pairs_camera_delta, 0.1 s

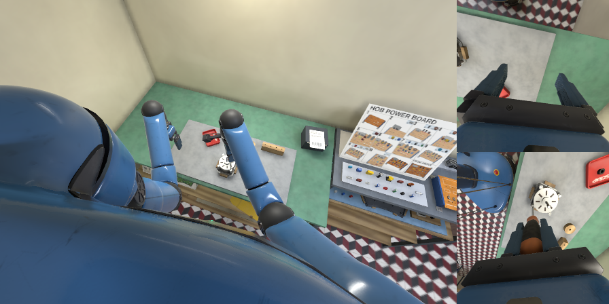R 10 14 785, 0 50 87, -22 -85 49, 30. L -276 -42 883, 0 50 87, -94 -29 17, 94. Base. Head 25 60. Camera 912, 0 -50 -87

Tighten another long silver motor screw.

R: position x=+1 y=+1 z=+3 rotation rx=+0.5 ry=+13.4 rz=+23.4 grip=-6 | L: position x=+0 y=+0 z=+1 | base forward=+0 left=+0 turn_left=+0.0 | head pan=-0.1 tilt=+0.0
